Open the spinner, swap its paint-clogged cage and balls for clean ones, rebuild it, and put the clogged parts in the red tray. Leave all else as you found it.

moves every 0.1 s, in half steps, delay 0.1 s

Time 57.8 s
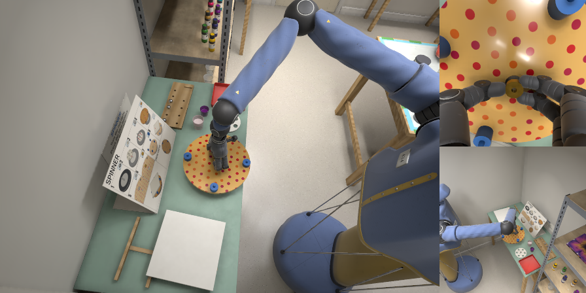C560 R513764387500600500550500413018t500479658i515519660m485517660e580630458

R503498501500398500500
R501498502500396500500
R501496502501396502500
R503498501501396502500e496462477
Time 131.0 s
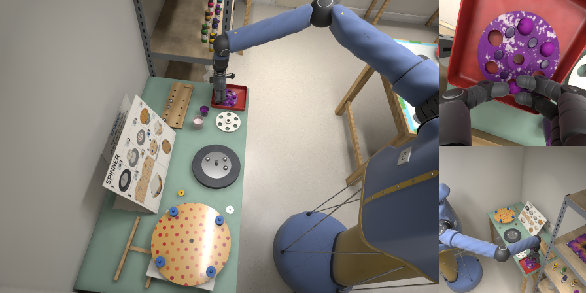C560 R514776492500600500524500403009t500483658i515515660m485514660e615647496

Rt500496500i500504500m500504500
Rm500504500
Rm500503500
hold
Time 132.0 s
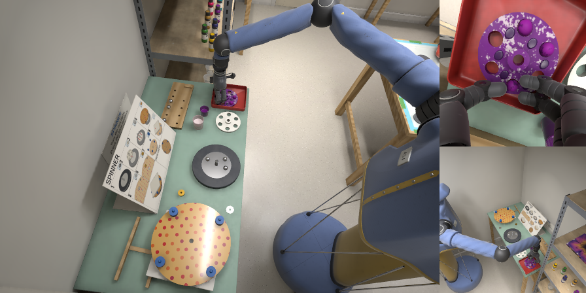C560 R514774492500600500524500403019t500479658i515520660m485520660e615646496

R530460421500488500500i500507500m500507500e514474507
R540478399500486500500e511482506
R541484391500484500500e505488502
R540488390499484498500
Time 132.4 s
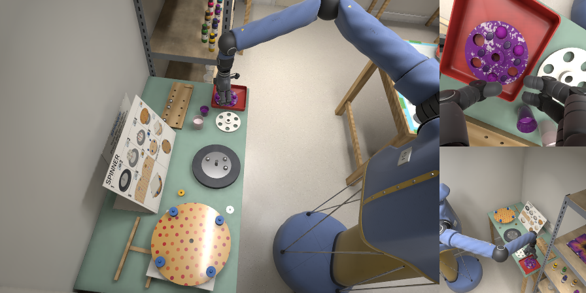C560 R519765479499600500530501405033t500471658i515527660m485527660e619639498

R540488394499486498500
R533488413499488498500
R524490436497490499500
R512494464
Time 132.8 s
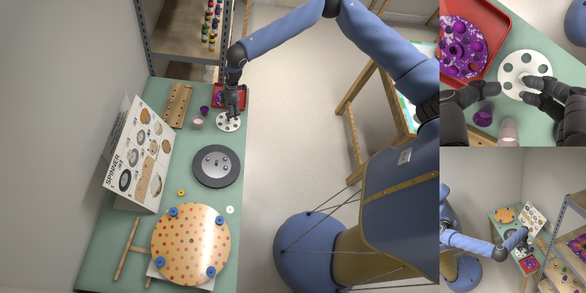C560 R527763458500600501540501408035t500471658i515527660m485528660e620638498

hold
R501498497
hold
R501500497
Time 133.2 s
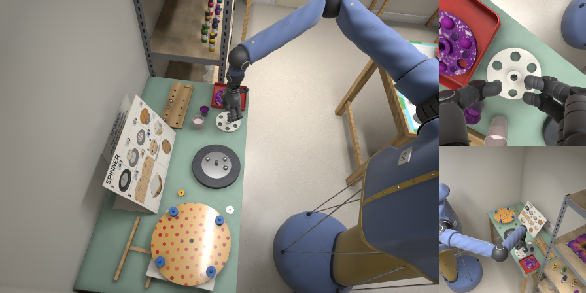C560 R529763454500600500542500409035t500471658i515527660m485528660e619638498

R502518495
R501538493
R499550494502502499500e483526492
R500548496
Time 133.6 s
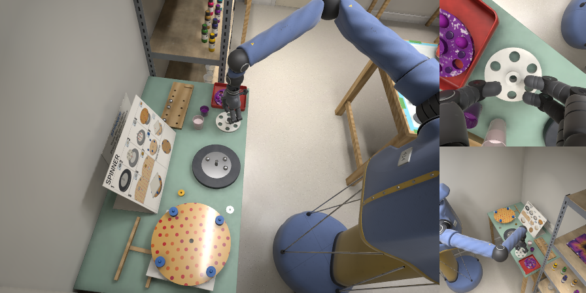C560 R529767453500600500542499409035t500471658i515527660m485528660e618640498

R499540494
R503534497
R504520498
hold
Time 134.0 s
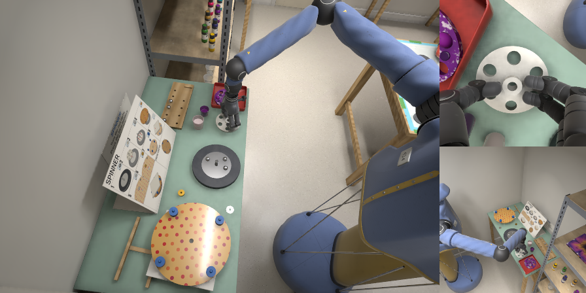C560 R528777453501600500541500409035t500471658i515527660m485528660e616645497

hold
Rt500506500i500496500m500496500
Ri500495500
Rt500506500m500496500
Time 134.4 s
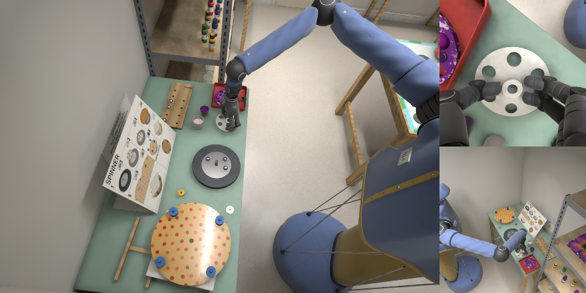C560 R529777453501600500541500409033t500471658i515526660m485527660e616645497

Rt500498500i500496500m500496500
Ri500496500m500501500
Ri500496500
Rt500500501i500501500m500501500
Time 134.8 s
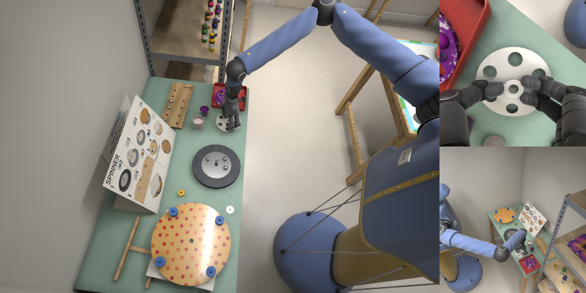C560 R529778453500600500541500409026t500473658i515521660m485523659e616645497

R499498498t500508497i500496498m500494498
Rt500514494i500492496m500489496
Rt500514493i500489495m500488495
R501496497t500514493i500488494m500488495
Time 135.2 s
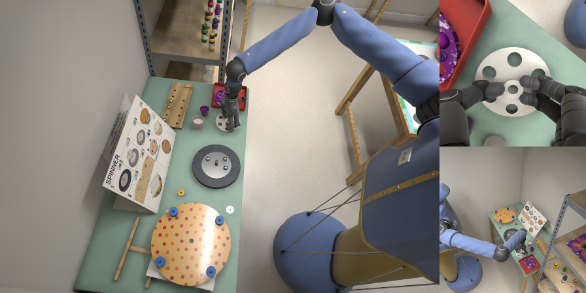C560 R528778453501600500541500409023t500476658i515520659m485522659e616646497

R501492497t500513494i500489495
R501484497
R501470497
R501456497
R501444497t500514493i500491496m500484493
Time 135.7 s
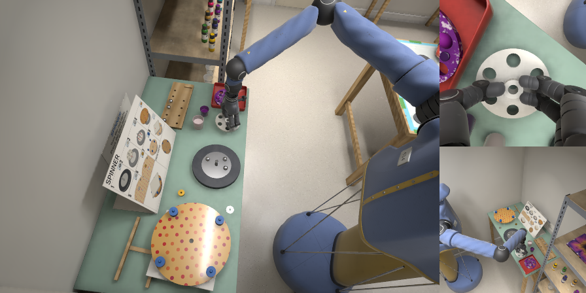C560 R528775453500600500541500409021t500477658i515517658m485523660e616644497

R501442497e508474503
R501460497t500514493i500496499m500481491e505482502
R501482497500500500500t500514493i500496500m500479490e499490498
Rt500516491i500495499m500476488e497500497
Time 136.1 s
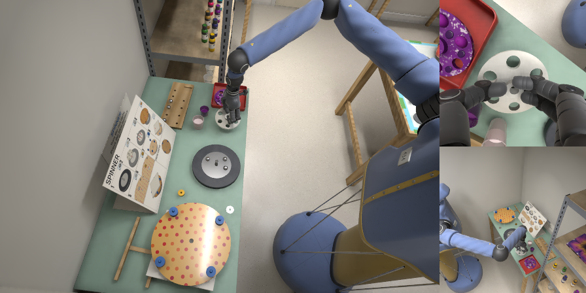C560 R528765453500600500541500409015t500479658i515508654m485525662e618639498

Rt500517490i500495498m500474486
R501494493500502500500m500473485
R497482473499510503500t500519489i500495498m500470483
R492468449499522503500
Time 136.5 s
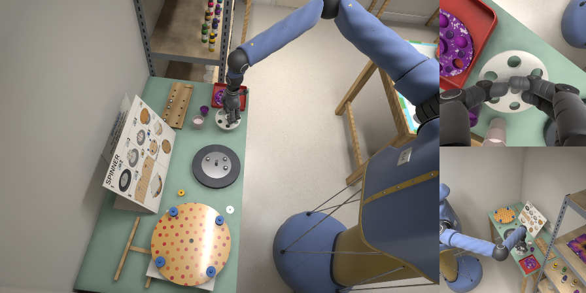C560 R528765452500600500541500409011t500481658i515503653m485526663e618638497

R488458420499532503500
R483454400498540505500t500518489i500498500m500468481
R482458392498546505500e460490470
R482462387495548504500e452466458
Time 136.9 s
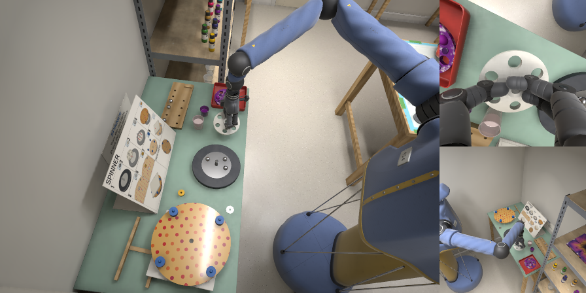C560 R526758438497600499521500402008t500482658i515499652m485527664e614637494

R481466386495548504500e447468452
R481468386495548504500e452488458
R481474386494548505500e453506460
R481480386492548506500e451514456
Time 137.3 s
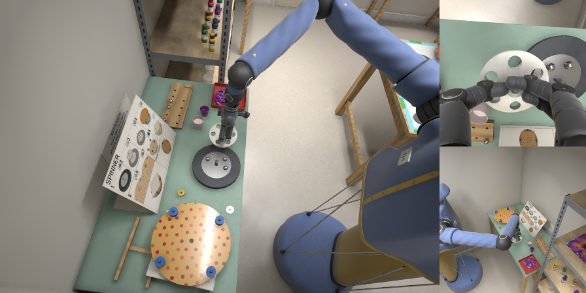C560 R521751415494600499486498401008t500482659i515499652m485527664e603632485

R483488389494546505500e451518454
R483496396494544505500e450526453
R489510424495532502500t500517490m500467480e462528465
R495520454496518502500e477528479
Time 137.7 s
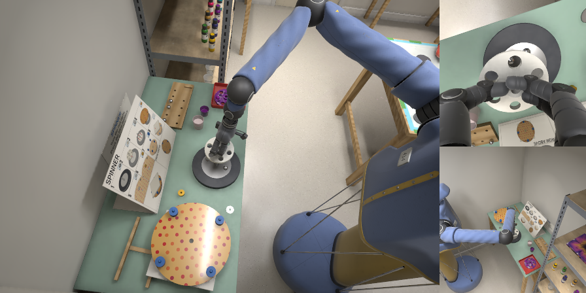C560 R517749392489599497454493412008t500482659i515499652m485527664e592634474

R500516480e494518496
R502504495498502501500
hold
R502496499
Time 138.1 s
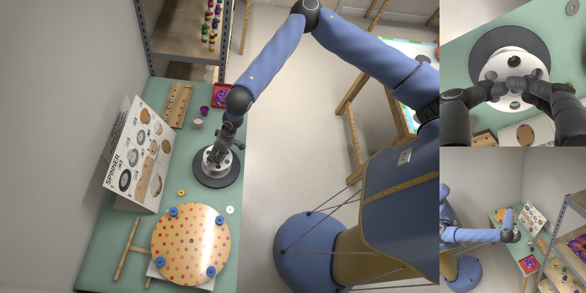C560 R516752386489599496447491416008t500482660i515499652m485526664e589637471

hold
R499502498501500502500
R500510500
R503516501
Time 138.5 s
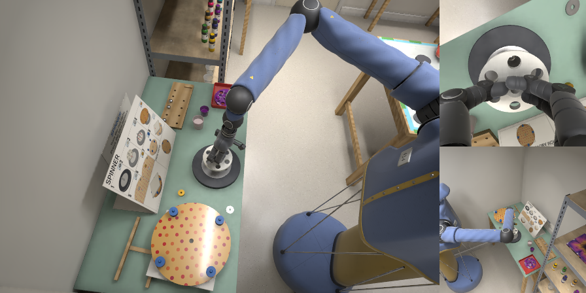C560 R516753386488599496447491416008t500482660i515499652m485526664e589638472

R502516499
R501518497t500518490m500467479
R501520497
R501520497
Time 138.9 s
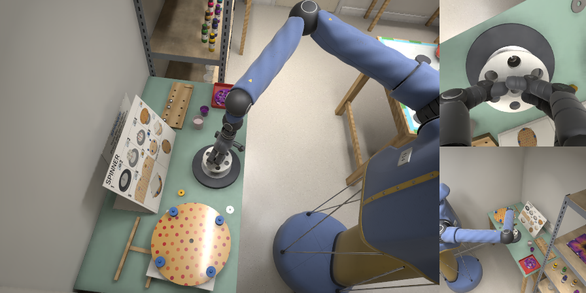C560 R516757386488599496446490416008t500481660i515499652m485525664e589640472

R501518497
R502518499t500522487i500497500m500466479
R504516498
R504516498
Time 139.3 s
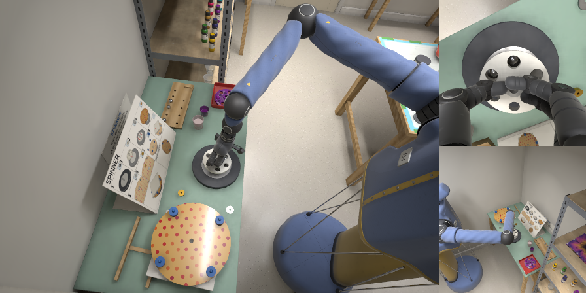C560 R516762387488599496447490416008t500481662i515497652m485524663e588643472

R504516498503500501500e497510497
R504520498e497508497
R504524498
R504526498
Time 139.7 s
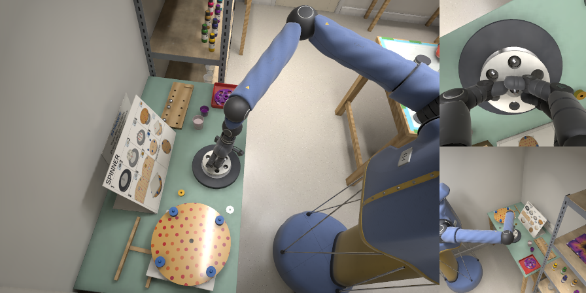C560 R516765386487599497447491416007t500481662i515496653m485525664e588645471

R504522500
R504512500
R504506498t500516490m500476488
Rt500505498i500499500m500489496
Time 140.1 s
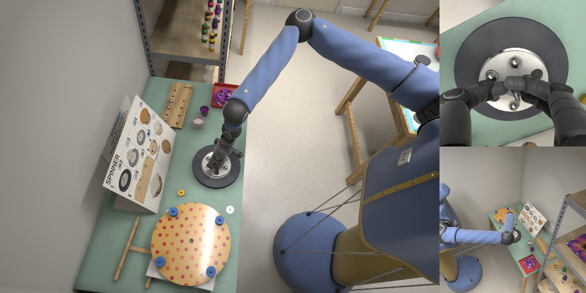C560 R516769387487599497447491416007t500482662i515496653m485526664e587647471

Rt500499500i500501500m500501500
Rt500497500i500502500m500502499
Rt500496500i500504500m500504499
Rt500495500i500505501m500505500
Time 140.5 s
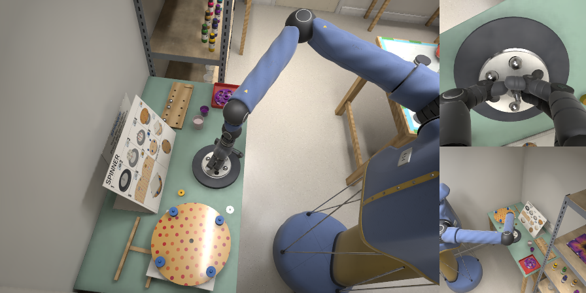C560 R516769387487599497447491416009t500481661i515498652m485527664e587648471

Rt500489499i500521504m500509498
Rt500487499i500522505m500505497
Rt500488499i500522505m500500497
Rt500492499i500513504m500495498
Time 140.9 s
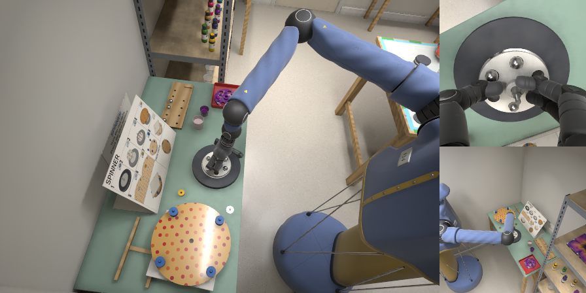C560 R516769387488599497447491416031t500472659i515516657m485534662e587648470

Rt500495499m500493499
Rt500498499
Rt500501500i500502501
Rt500502500
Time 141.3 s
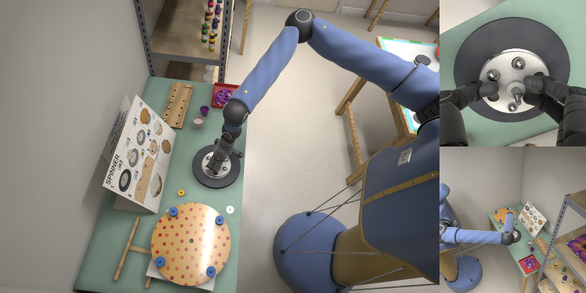C560 R516770387488599497447491416038t500466658i515525660m485528661e587648470

Rt500505500
R501496497t500505500m500498499
R501474497t500504501
R501448497
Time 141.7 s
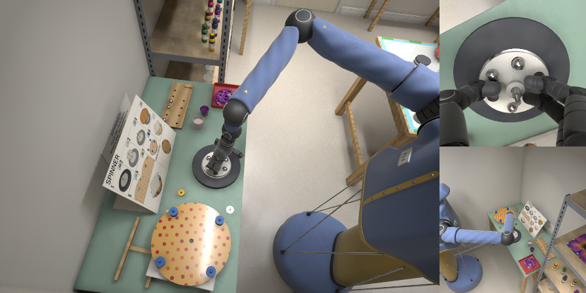C560 R516769386488599497447491416034t500471658i515526660m485527660e587648471

R501432497
R501434497e505460502
R501456497
R499480498
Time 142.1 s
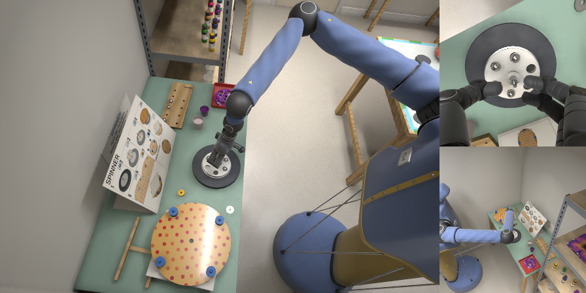C560 R516757387487599497447491416032t500472659i515526660m485526660e588641471

hold
hold
R490492518502474504500t500501500i500497500m500498501
R475486538505448506500t500504500i500496500m500496501
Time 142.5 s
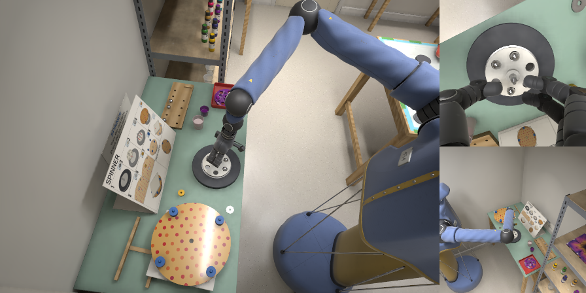C560 R516756387487599497448491415032t500472659i515526660m485526660e589639471

R456484557509434509500i500496500m500496500e523478522
R441490564511428510500t500502499i500498499m500498499e517476514
R431494571513426509500t500505497i500495498m500495498e510482507
R425498572515426509500t500500499i500499499m500499499e502486499
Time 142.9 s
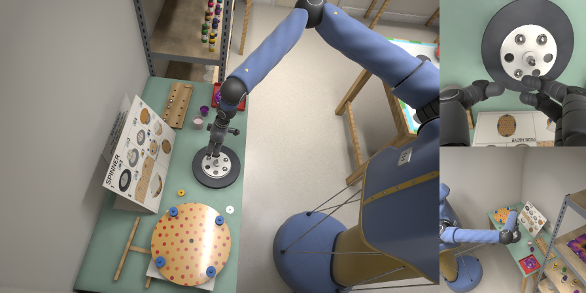C560 R506754399483598496495495400025t500476658i515523660m485522660e592635475

R421500573517428508500t500503499i500496499m500496499e497484493
R421504573517432508500t500499501i500502501m500502501e488488483
R420506571519436507500e479490474
R418506570519438507500t500499501i500502501m500502501e475494470
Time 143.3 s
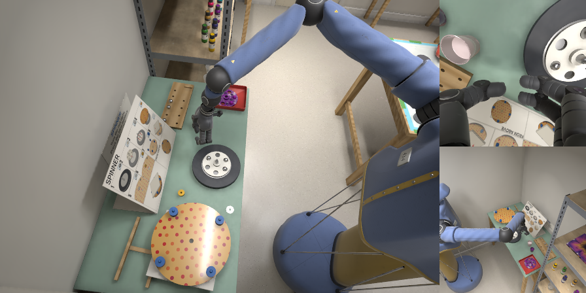C560 R489755415480598497544506411021t500477658i515520659m485520659e592631473

R418508566520440506500e470498463
R418510566520442504500e464502455
R417512564520446504500e458506447
R415514565520450504500e457530449
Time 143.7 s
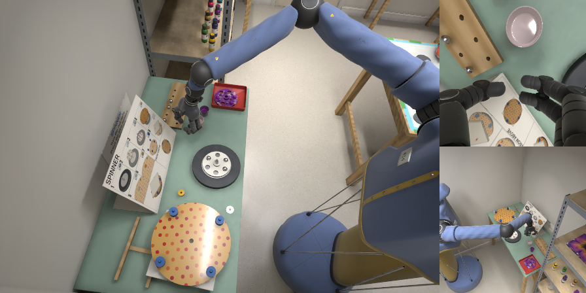C560 R471757430478598500577517439023t500477658i515522660m485522660e586629465

R416516562521454503500e454552448
R419518559519456502500e454568448
R433516546516466501500e462560451
R451514533512476503500
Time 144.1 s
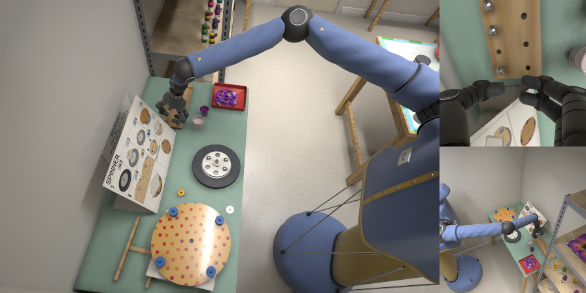C560 R453761444477597504592524470023t500477658i515522660m485522660e577636455

R475506513508488503500
R495498502
R503498497503500501500
R503498497
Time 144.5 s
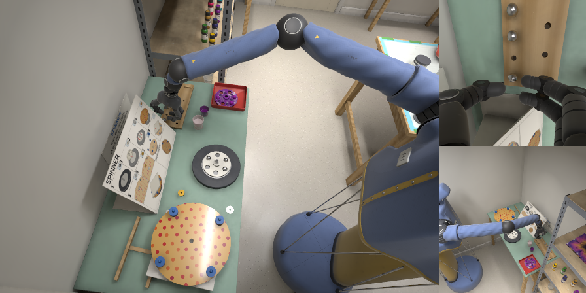C560 R449763447475597506594526479023t500477658i515522660m485522660e574641450

R500502496
R497516497
R492530497e486548484
R490540498e485562481
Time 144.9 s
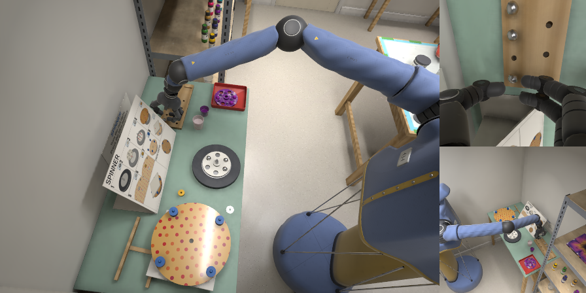C560 R448765447475597507594526479023t500477658i515522660m485522660e573642449

R491540500e484558479
R493536499
R493524499
R498514496
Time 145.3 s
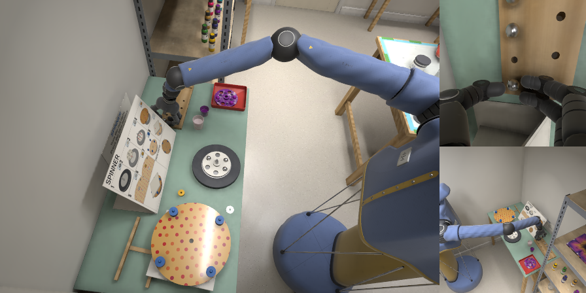C560 R445774447475597507594526479023t500477658i515522660m485522660e571651446

R501502497
hold
Rt500505500i500496500m500497500
Rm500496500
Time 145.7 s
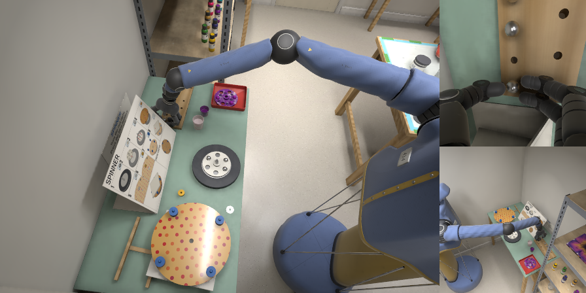C560 R445775447475597507594526479023t500477658i515522660m485522660e570653445

Rt500505500i500495500
Rt500499500i500495500m500496500
Ri500495500m500496500
Ri500496500m500496500
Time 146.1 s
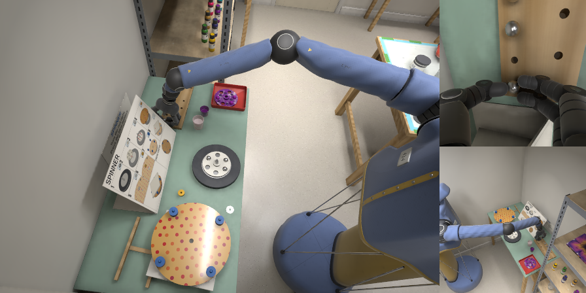C560 R445775447475597507594525479015t500480658i515516660m485518659e570653445

Rt500499500i500497500m500496501
Rt500502499i500500499m500501500
Rt500505498i500497498m500499499
Rt500508496i500495497m500497497
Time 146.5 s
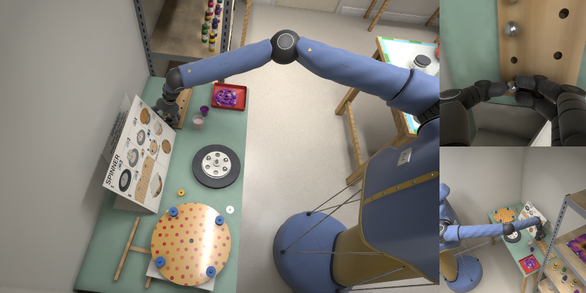C560 R445775447475597507594526479013t500479658i515514660m485515659e570653445

Rt500507497i500494497m500496498
R503492497t500507498i500492497m500495499
R505484498
R509472496i500491496
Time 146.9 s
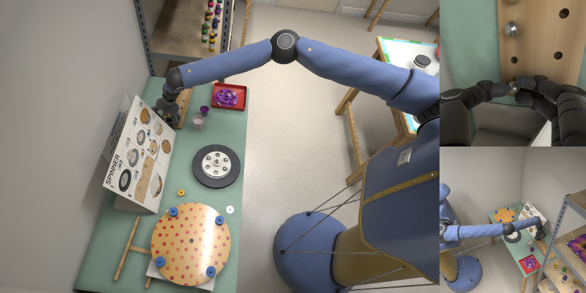C560 R445775447475597507594526479009t500483657i515514660m485514659e570653445

R511464495t500507497i500490495m500494497
R511456495m500493497
R512458497
R511458495
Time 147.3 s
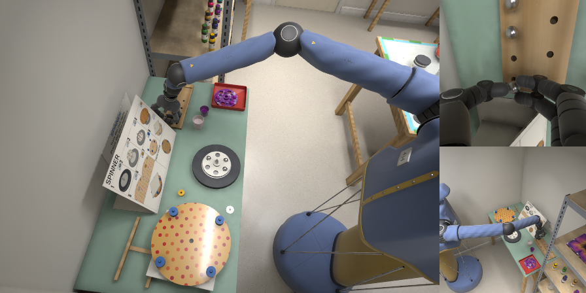C560 R447768447475597507594526479008t500483658i515514661m485514660e572648449

R511464495
R507478497
hold
hold
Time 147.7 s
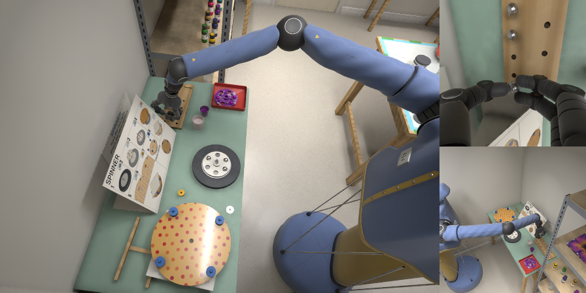C560 R449762446475597507594526479008t500483658i515514661m485513660e574643451

hold
R527484481500502500500
R555470462497504499500
R579456446497508499500
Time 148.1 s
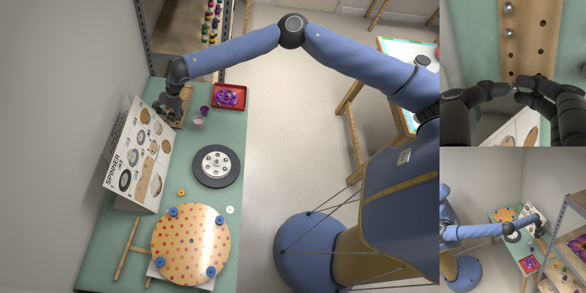C560 R452761444475597507594526478008t500483658i515514661m485513660e575642453

R591454439497510497500e536460545
R594452431496510495500e535458539
R596456430495512494500
R596460426495514494500
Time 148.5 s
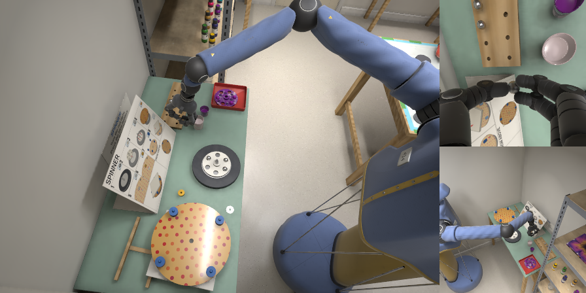C560 R470751432476597507593524471008t500483658i515514661m485513660e584631464

R593462425495514494500
R593466420495516494500e514480511
R592470417494516492500e509482505
R590474413494518492500e505488502
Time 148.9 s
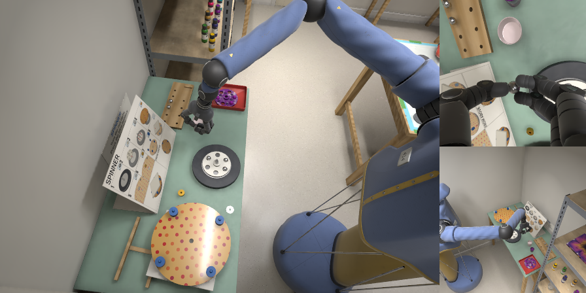C560 R490744416480598506589521460008t500483658i515514661m485513660e590625470

R589480411494520492500e498494496
R588488407493522490500e491500489
R581494404492524488500t500506498i500490494e480486472
R575510400492528486500e471480456
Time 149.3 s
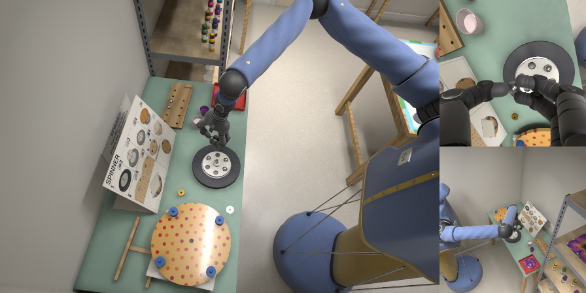C560 R508741398485599504583515447008t500483658i515514661m485513660e591622470

R559522398493530485500e460504450
R529552410493532485500e450542448
R497574427493532485500
R477576453494524487500
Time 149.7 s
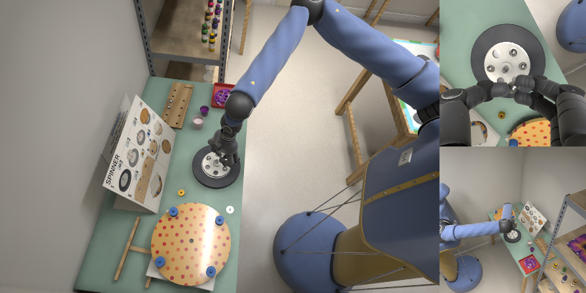C560 R518749379495600502570505429008t500483658i515513661m485513660e583623460

R469558475497516493500
R480530489
hold
hold
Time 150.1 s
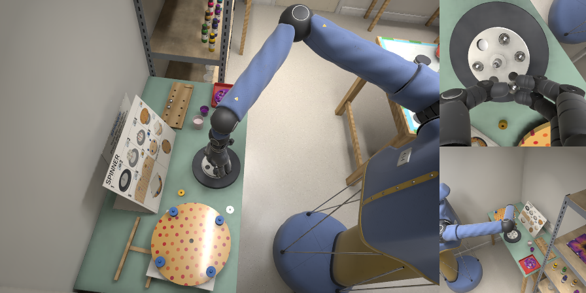C560 R513760375501600500563500422008t500483658i515513661m485513660e576633453

hold
R501516497
R501536497
R503544497
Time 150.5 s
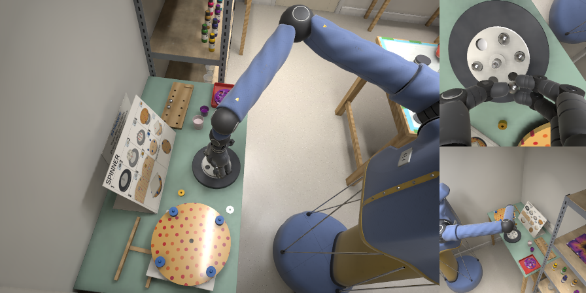C560 R513762375500600500563500422008t500483658i515513661m485513660e576634453

R503536497
R503530497
R503526497t500505498i500492495m500496497e497516497
R501516497t500502499i500497498m500499499
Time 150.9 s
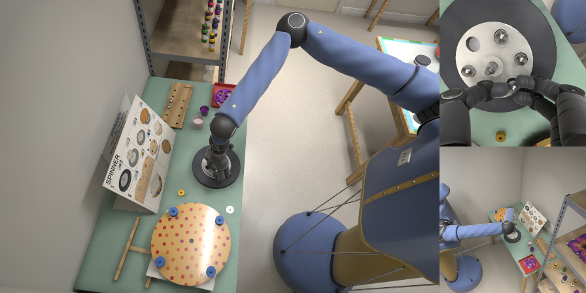C560 R513770374500600500563500422008t500483658i515513661m485513660e575640452

Rt500499500i500501500m500501500
Rt500498500i500502500m500502500
Rt500496500i500504500m500503500
Rt500495500i500505500m500505500
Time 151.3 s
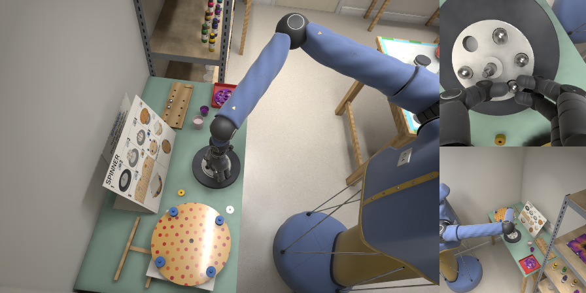C560 R513771375500600500563500422011t500481658i515515661m485514660e574641452

Ri500507500m500506500
Rt500499501i500505500
hold
Ri500501500
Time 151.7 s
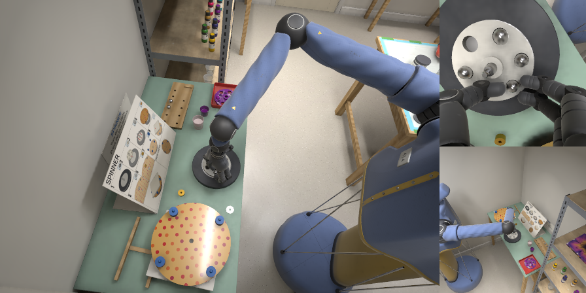C560 R513771375500600500563500423021t500477658i515521661m485520660e575641452

hold
hold
hold
hold
